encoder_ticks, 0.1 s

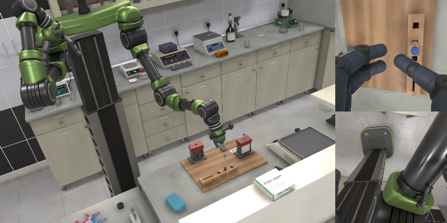R joints 27 86 137 -39 112 36, 250 -230 1628, 6 0 -100, 2 -100 0, 126, tips 0 -75 146, 12 74 147, -12 74 147. L joints 0 34 70 -1 -77 155, 694 259 1094, -16 29 -94, 92 -31 -25, 9, tips 0 12 143, 12 -14 145, -12 -13 145. Torso joints 823. Base. Camera 1487 -518 1995, -73 46 -51, 59 79 -13
2360,3023,3610,1601,3325,2462,126,0,-75,146,12,74,147,-12,74,147,2045,2436,2849,2035,1174,3817,9,0,12,143,12,-14,145,-12,-13,145,823,0,0,2048

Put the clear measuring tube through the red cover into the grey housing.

2361,3024,3610,1602,3324,2463,126,0,-75,146,12,74,147,-12,74,147,2047,2505,2714,2025,1225,3808,19,0,19,146,12,-18,147,-12,-18,147,823,0,0,2048
